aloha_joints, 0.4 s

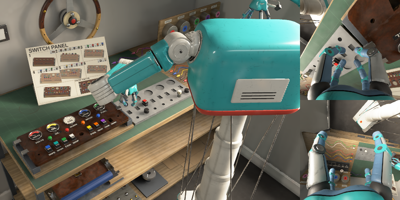R joints 79 47 -46 111 99 -112 -8, 387 -160 474, 0 0 -100, 0 100 0, 126, tips 0 -73 123, 72 0 123, 0 72 123, -72 0 123. L joints -14 59 -13 115 54 -76 -31, 262 435 105, 5 -8 -100, -58 81 -9, 34, tips 0 24 123, 23 0 123, 0 -23 123, -23 0 123. Torso joints 680. Base. Camera -996 509 1111, 78 -11 -62, -9 -99 6
[-0.245, 1.035, -0.229, 2.015, 0.939, -1.325, -0.535, 0.27, 0.000, 0.024, 0.123, 0.023, 0.000, 0.123, 0.000, -0.023, 0.123, -0.023, 0.000, 0.123, 1.387, 0.818, -0.801, 1.944, 1.728, -1.962, -0.144, 1.00, 0.000, -0.073, 0.123, 0.072, 0.000, 0.123, 0.000, 0.072, 0.123, -0.072, 0.000, 0.123, 0.680, 0.000, 0.000, 0.000]

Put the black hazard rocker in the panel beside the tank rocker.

[0.059, 0.838, -0.441, 1.895, 0.787, -1.494, -0.412, 0.27, 0.000, 0.024, 0.124, 0.024, 0.000, 0.123, 0.000, -0.024, 0.123, -0.024, 0.000, 0.123, 1.386, 0.818, -0.802, 1.945, 1.727, -1.961, -0.143, 1.00, 0.000, -0.073, 0.123, 0.072, 0.000, 0.123, 0.000, 0.072, 0.123, -0.072, 0.000, 0.123, 0.680, 0.000, 0.000, 0.001]
